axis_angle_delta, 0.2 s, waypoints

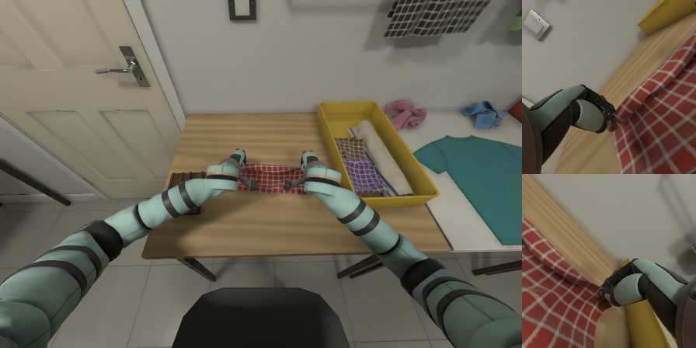R 539 -145 47, 34 -3 -94, 94 -9 34, 0, tips 15 39 103, 18 47 105, 4 42 103. L 560 66 33, 34 -4 -94, -93 10 -34, 0, tips 11 -41 101, 19 -46 105, 3 -46 105. Base. Head 0 46. Camera 143 0 550, 59 0 -81, 0 -100 0

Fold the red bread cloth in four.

right position: -0.7 0.0 -0.4; rotation: -0.06 1.00 0.00 0.6; thumb: 0.2 2.7 -1.6; index: -0.1 -2.2 -1.1; middle: 0.0 -0.7 -0.4
left position: -0.5 0.0 -0.3; rotation: -0.01 1.00 -0.01 0.6; thumb: 0.6 -2.4 -1.5; index: -0.2 2.1 -1.1; middle: 0.1 1.0 -0.5
base: 0.0 0.0 0.0
